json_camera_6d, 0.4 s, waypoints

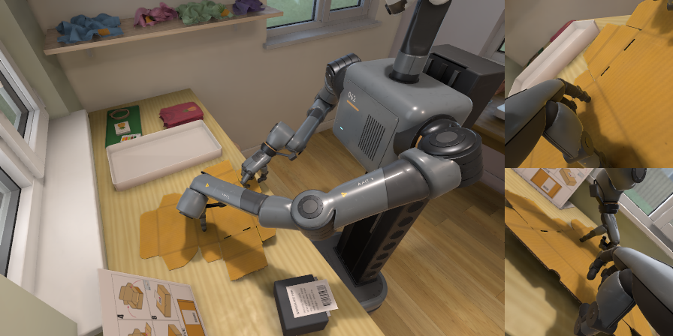R 1 62 990, -12 78 62, -85 24 -47, 24, tips 17 17 108, 26 72 109, 6 44 75, -13 40 67. L -189 169 947, 1 71 70, 33 66 -68, 72, tips 16 15 121, 29 -103 124, 6 -44 75, -13 -40 67. Base. Camera 783, -2 -73 -69
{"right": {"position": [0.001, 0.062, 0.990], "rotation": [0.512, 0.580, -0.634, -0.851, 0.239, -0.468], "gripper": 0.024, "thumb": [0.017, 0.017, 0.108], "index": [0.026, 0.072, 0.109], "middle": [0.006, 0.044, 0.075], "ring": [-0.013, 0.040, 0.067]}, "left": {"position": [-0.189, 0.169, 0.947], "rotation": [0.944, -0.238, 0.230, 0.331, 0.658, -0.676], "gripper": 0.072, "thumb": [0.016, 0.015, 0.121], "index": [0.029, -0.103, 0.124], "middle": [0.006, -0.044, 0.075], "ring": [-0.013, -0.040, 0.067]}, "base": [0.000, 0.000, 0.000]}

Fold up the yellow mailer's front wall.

{"right": {"position": [-0.043, 0.022, 0.935], "rotation": [0.512, 0.588, -0.627, -0.853, 0.259, -0.453], "gripper": 0.006, "thumb": [0.016, 0.027, 0.105], "index": [0.026, 0.072, 0.109], "middle": [0.006, 0.044, 0.075], "ring": [-0.013, 0.040, 0.067]}, "left": {"position": [-0.187, 0.181, 0.955], "rotation": [0.944, -0.237, 0.228, 0.329, 0.644, -0.691], "gripper": 0.056, "thumb": [0.018, 0.004, 0.125], "index": [0.028, -0.090, 0.127], "middle": [0.006, -0.044, 0.076], "ring": [-0.013, -0.040, 0.068]}, "base": [0.000, 0.000, 0.001]}
